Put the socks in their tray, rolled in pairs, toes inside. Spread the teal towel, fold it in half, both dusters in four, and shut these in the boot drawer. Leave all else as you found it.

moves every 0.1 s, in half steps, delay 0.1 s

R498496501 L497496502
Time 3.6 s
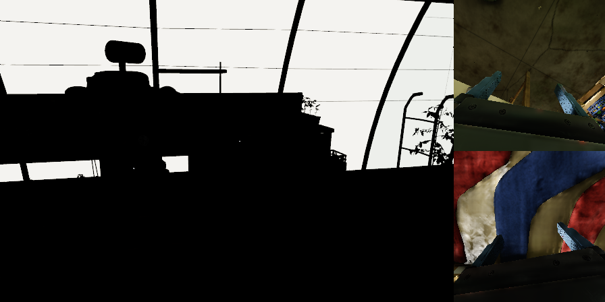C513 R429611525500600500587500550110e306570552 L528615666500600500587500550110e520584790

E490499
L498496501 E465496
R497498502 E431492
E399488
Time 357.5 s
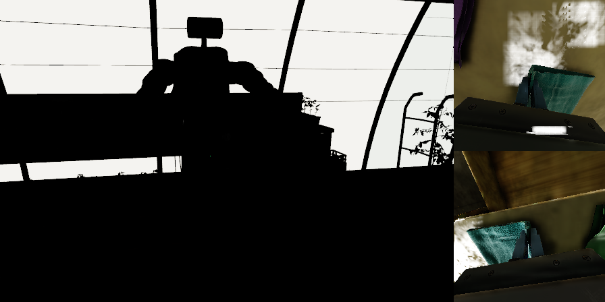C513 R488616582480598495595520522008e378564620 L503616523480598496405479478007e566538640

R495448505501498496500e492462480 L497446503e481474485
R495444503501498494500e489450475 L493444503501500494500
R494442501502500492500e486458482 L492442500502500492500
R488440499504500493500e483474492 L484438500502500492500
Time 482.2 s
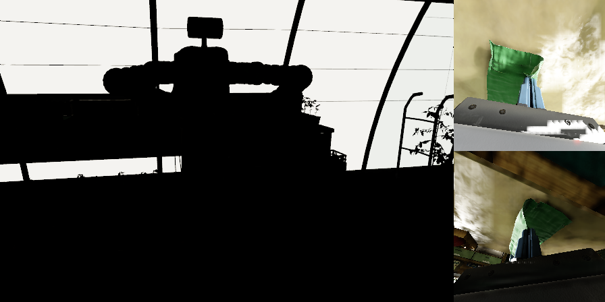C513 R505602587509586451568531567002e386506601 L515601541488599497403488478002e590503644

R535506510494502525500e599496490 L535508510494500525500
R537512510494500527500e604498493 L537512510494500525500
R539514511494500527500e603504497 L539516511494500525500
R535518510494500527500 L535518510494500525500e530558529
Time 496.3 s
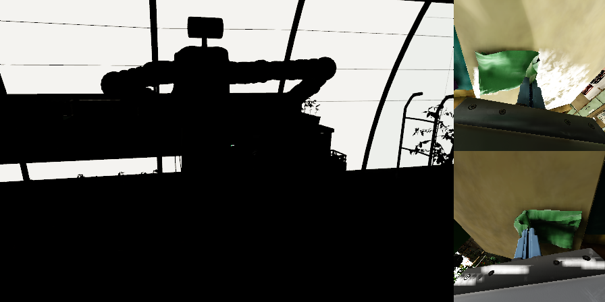C513 R510604572529589465480541589002e376511603 L530604575489589457520459411003e621490668

R492510537482500496500 L492512535481500496500
R492512535482500496500 L492514533482500496500
R492516533482500496500 L492514533482500496500
R492518533482500496500 L493516531482500496500
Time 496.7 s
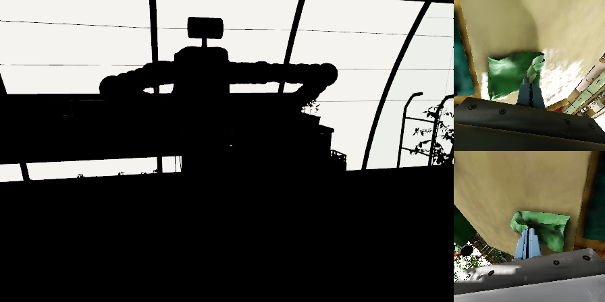C513 R509607580532582453482554582002e373517604 L529607582491583444519446418003e626500673

R490520533482500496500 L491520531482500496500
R492522533484500496500 L491522529484500496500
R493522531484500496500 L493522529484500496500e502546509
R493522529484500496500 L493522529484500496500e502544509
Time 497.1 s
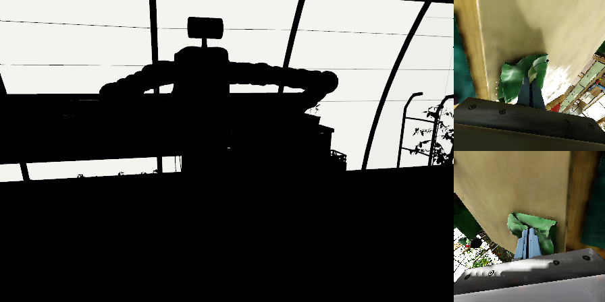C513 R508612587534576444483564575002e372525606 L527612588493576435517437424003e628509677

R494512517488500497500 L494512517488500497500e498530502
R496504507 L496504507
hold
hold
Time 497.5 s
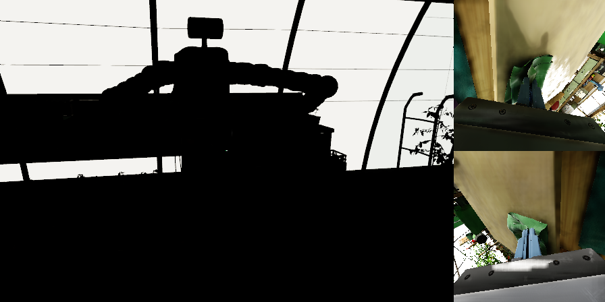C513 R507614589535572440484567572002e372528607 L527614591494573431516433428003e629513678

hold
hold
hold
R498498502 L498498500
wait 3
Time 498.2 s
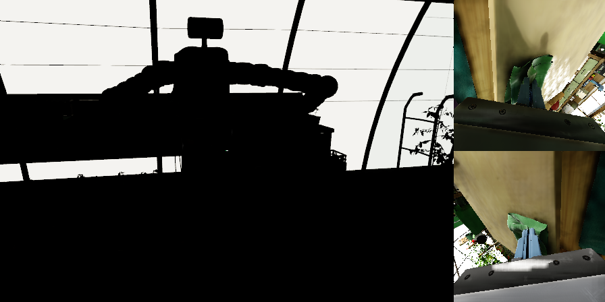C513 R507615589535572440484567572002e371528607 L527614590494573431516433428003e629513678

R497502503498500500500e509500498 L497502505498500500500
R496506507496500499510 L496506507496500499510
L499504506
hold
hold
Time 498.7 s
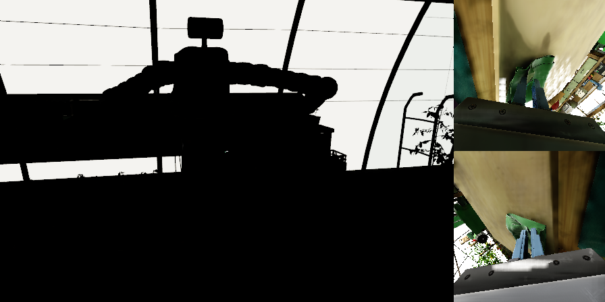C513 R507616589535571439484568571012e372529607 L527616591494572430516432429013e629515678

R498498502500500500512 L498498502500500500513
hold
hold
L498496502
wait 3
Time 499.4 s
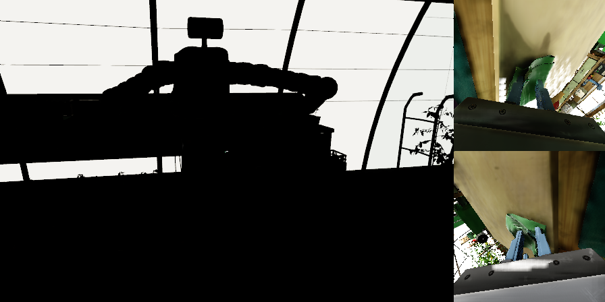C513 R507616589535571439484568571024e372529607 L527615591494572430516432429026e629515678

R493486513 L497486512
R488474524 L497474522
R485468529 L498470526
R486470527 L500472527
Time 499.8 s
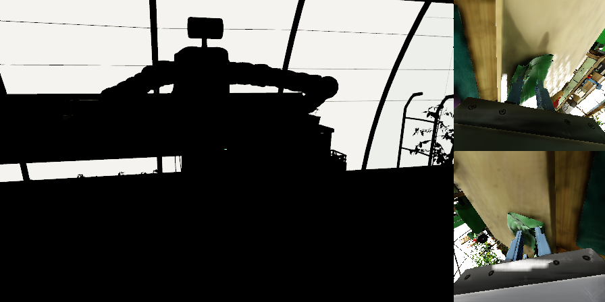C513 R505612593535571439484568571024e370527607 L527612594494572430516432429026e631513680

R486472517 L501472525
R488474509502502500500 L503474521
R487478505506512501500 L505476522504500499500
R485480503510522500503e511494496 L507476522506500499500e507474506
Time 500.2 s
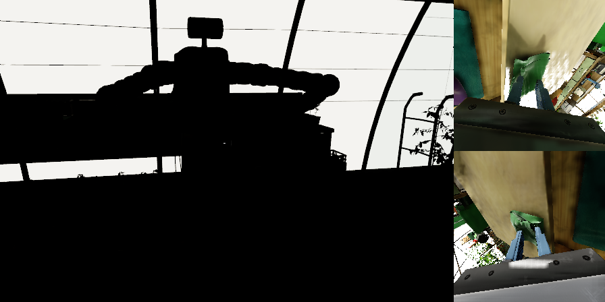C513 R503607595534572439485568572024e368525608 L527607599494572431516432428026e633511683

R484480500515528499500 L509476523506500501500e508474508
R484478496515528499504 L513478524506500501500e513474513
R482480496514528501500 L517480522508500502500
R481480496514528501500 L519478523508500502500
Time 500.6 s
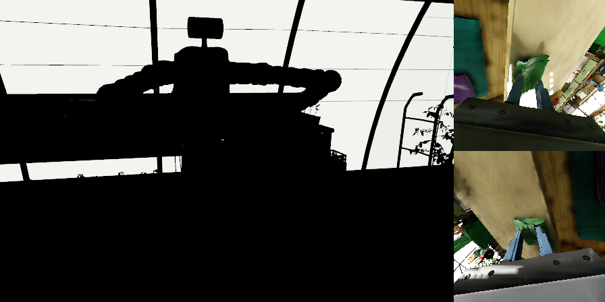C513 R499603595520579442502559581028e369524607 L531603604494576435517436425026e636505688

R481480496514528501500 L521478523508500502500
R481482496515528499503 L521480523508500502500
R481482496515528499500e509496498 L523480524508500502500
R481484494514528501500e509498498 L525480524508500502500
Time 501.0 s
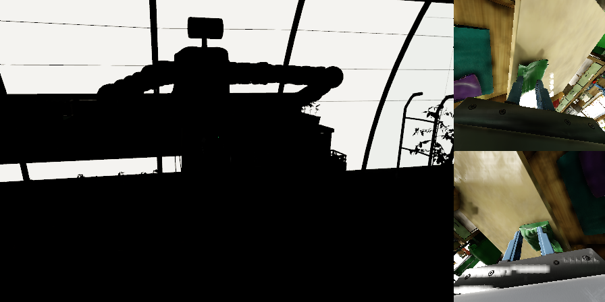C513 R496600594510584447517551584031e369524607 L535599608492578438518440422026e640501692

R485488494514528501500e511504498 L525480524506500499500
R487490495515528499503 L523480524506500499500
R489492495515528499500 L523482524508500502500
R489494495515530499500 L525480524508500502500
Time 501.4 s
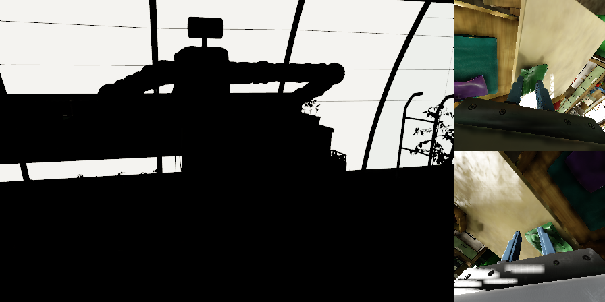C513 R493598592499590457537541584034e370524607 L542595613492582443519445418026e645495701

R493498496515528497500 L523482526508500500500
R495498493516528493504 L523480526509498498500
R498498491516528491500 L523480526509498498500
R498500489514530491500 L523480526509498498500
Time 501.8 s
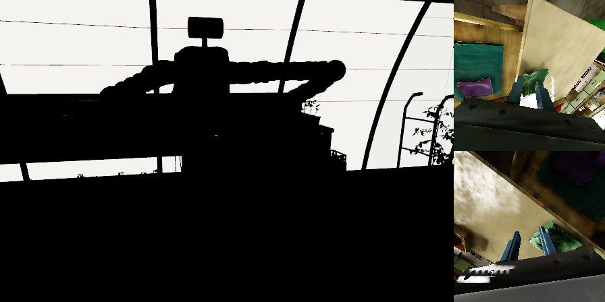C513 R492598590494595468555529578038e370528607 L547591618492585448519450415026e648491708

R499500485514528491500e506514501 L524482528509498498500
R499500485514528491504 L524482528509498498500
R502498482515530489500 L526482529509498498500e513494532
R502500482515528489500 L526482529509498498500e513504534
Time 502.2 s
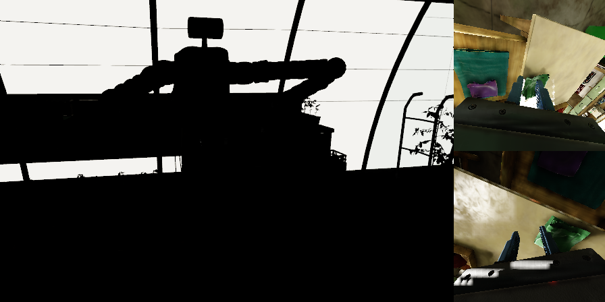C513 R493598588495598478570519569042e370530608 L552589623494588453520455413026e650489714

R503500478517528489500 L526482529511498498500e513504534
R503500478516528491504 L526482529511498498500e510494529
R505502477514528491500 L526484529509498498500
R505504477514528491500 L526484531509498498500
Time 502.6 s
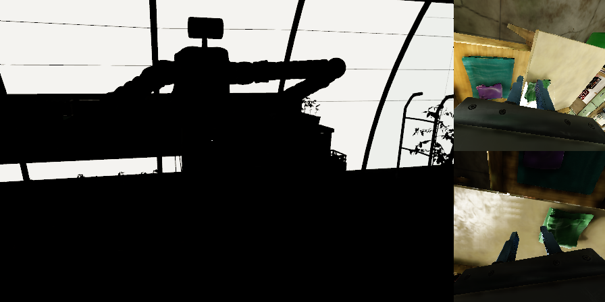C513 R494599582499600492586505551046e370534609 L559585630496591460520461410026e653488725

R506504475514528491500 L528484531509498498500
R506502475514526491500 L526484529509498498500
R503500486508518494500 L516488518e503508515
R500498498503506497503 L503494507
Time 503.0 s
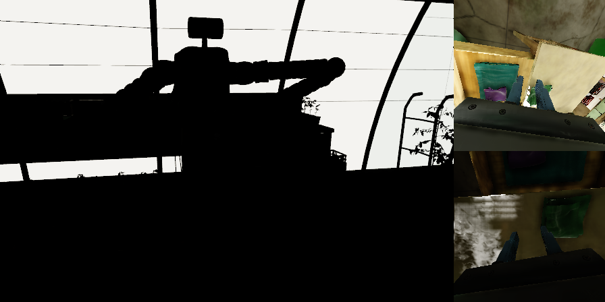C513 R495600577504600502593496536046e371537610 L564582635497593464521466408026e655487732

hold
hold
hold
R498496502
hold
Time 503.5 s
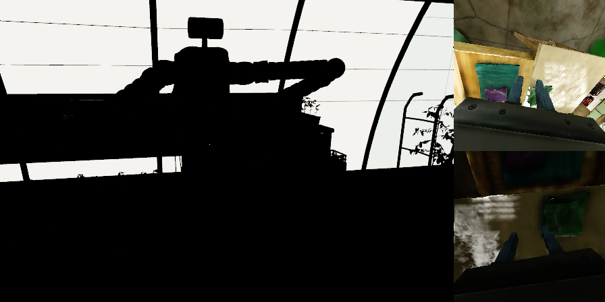C513 R496600577505600502593495535049e371538610 L565582635497593465521466408026e655488733

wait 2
R521510505498508502500
R545522508498516502500
R555530511500518502500e567520493
R545528508500520502500
